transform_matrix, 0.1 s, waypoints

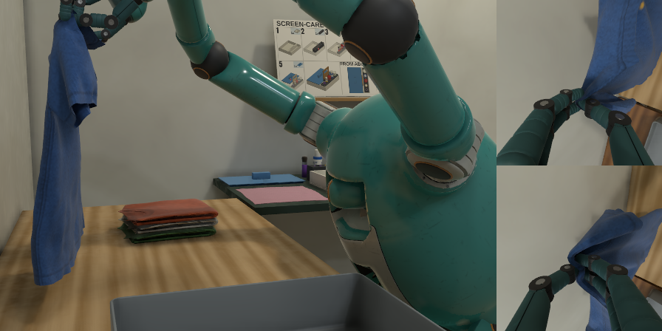R 673 -63 455, 81 12 -57, -58 6 -81, 0, tips 0 -3 146, 12 3 146, -12 5 148. L 679 177 456, 81 -11 -57, -58 -6 -81, 0, tips 0 6 146, 12 -1 147, -12 -4 148. Base. Camera 686 1007 357, -30 -94 -14, -95 30 0
right matrix: 0.060 -0.581 0.812 0.673 -0.991 0.060 0.116 -0.063 -0.116 -0.812 -0.572 0.455; gripper: 0.000; thumb: 0.000 -0.003 0.146; index: 0.012 0.003 0.146; middle: -0.012 0.005 0.148
left matrix: -0.054 -0.581 0.812 0.679 -0.992 -0.064 -0.112 0.177 0.117 -0.812 -0.573 0.456; gripper: 0.000; thumb: 0.000 0.006 0.146; index: 0.012 -0.001 0.147; middle: -0.012 -0.004 0.148
base: 0.000 0.000 0.000

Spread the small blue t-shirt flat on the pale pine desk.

right matrix: 0.059 -0.587 0.808 0.724 -0.990 0.068 0.122 -0.070 -0.126 -0.807 -0.577 0.443; thumb: 0.000 0.028 0.123; index: 0.012 -0.020 0.131; middle: -0.012 -0.024 0.130
left matrix: -0.051 -0.582 0.812 0.729 -0.991 -0.068 -0.111 0.169 0.120 -0.810 -0.573 0.444; thumb: 0.000 -0.028 0.122; index: 0.012 0.025 0.130; middle: -0.012 0.025 0.131
